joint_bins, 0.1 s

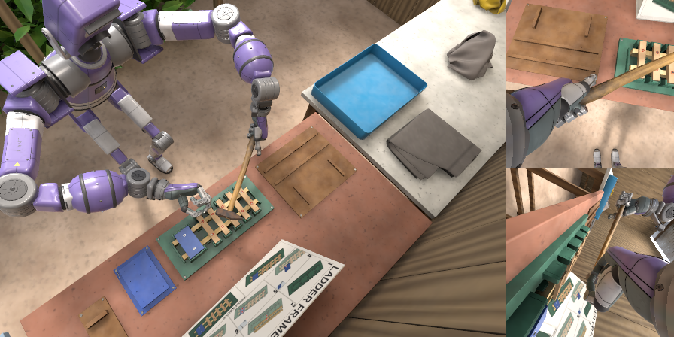R joints 127 46 -110 108 -20 -37 31, 683 -99 892, 97 -17 -17, 18 98 4, 0, tips 18 40 106, 19 51 108, 7 44 67, -10 41 60. L joints 139 44 -105 76 112 -76 61, 590 183 874, -45 -52 -72, -72 -27 64, 0, tips 64 -97 79, 22 -38 63, 5 -41 52, -12 -41 47. Torso joints 271. Base. Camera 905 -242 1770, -22 37 -90, 76 64 8

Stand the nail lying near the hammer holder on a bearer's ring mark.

123 123 129 123 121 127 132 0 128 128 128 128 128 128 128 128 128 128 128 128 128 128 128 128 128 128 128 0 128 128 128 128 128 128 128 128 128 128 128 128 129 128 128 128
